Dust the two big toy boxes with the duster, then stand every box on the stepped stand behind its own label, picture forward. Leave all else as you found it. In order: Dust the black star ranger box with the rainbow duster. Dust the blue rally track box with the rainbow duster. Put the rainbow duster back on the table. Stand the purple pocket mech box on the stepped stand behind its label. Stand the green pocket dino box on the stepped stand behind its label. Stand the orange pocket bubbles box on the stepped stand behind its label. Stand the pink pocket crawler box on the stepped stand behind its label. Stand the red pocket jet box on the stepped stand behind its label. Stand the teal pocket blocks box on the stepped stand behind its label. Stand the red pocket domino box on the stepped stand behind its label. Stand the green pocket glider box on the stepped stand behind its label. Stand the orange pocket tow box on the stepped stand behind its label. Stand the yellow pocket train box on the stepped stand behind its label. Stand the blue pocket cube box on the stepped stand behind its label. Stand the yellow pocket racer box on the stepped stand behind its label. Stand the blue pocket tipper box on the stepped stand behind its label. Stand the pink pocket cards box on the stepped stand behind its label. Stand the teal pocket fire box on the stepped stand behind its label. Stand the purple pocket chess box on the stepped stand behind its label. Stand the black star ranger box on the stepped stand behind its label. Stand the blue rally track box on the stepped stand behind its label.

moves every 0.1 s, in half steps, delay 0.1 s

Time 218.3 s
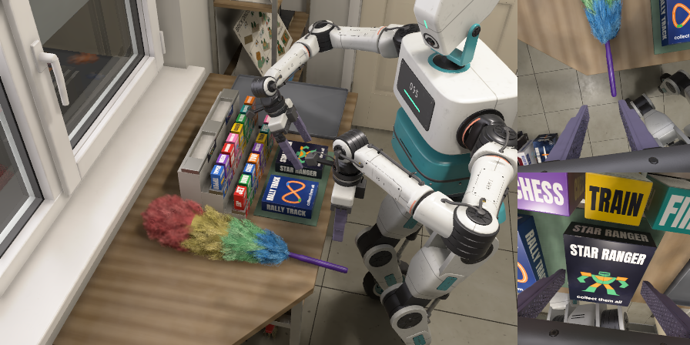C542 R534805604547587488525499597128e550735669 L547768490500600500526500597050e598707435

R498532499
R499518502
hold
hold
R500500500
R500500500500500500497
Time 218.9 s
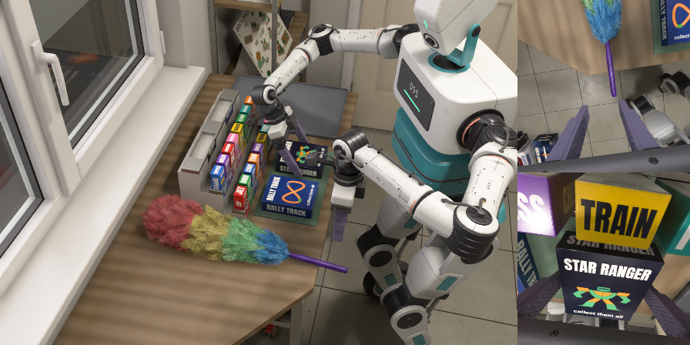C542 R534810604547587488525500597128e550737668 L547768490500600500526500597050e598707435

hold
hold
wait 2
R500500500500500500497
hold
R500500500500500500497
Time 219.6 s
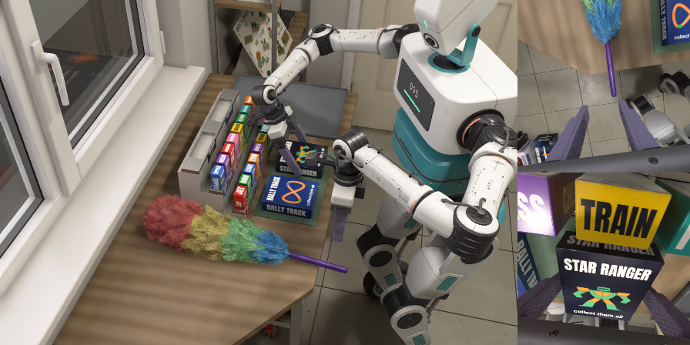C542 R534810604547587488525500597122e550738668 L547768490500600500526500597050e598707435

hold
R500500500500500500497
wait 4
R500476500
R500450500
R498422499
